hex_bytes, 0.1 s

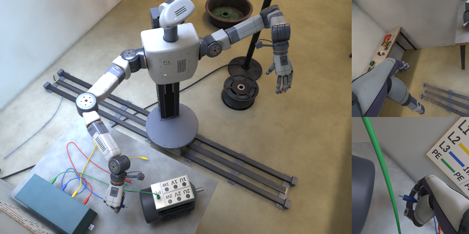R -263 1182 252, -3 99 -17, -24 -17 -96, 2, tips 18 34 106, 18 57 108, 7 45 63, -10 43 56, -22 42 51. L 452 902 754, 0 100 0, -25 0 97, 96, tips 15 12 123, 21 -106 124, 4 -106 125, -13 -107 122, -28 -104 102. Base. Camera 1289, 0 85 53, 100 1 0

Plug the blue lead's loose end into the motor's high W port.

86781E7247AE73C775FFF800800800800800800800800800800800800800800800800800800800800800000800800800800800800800800800800800800800800800800800800
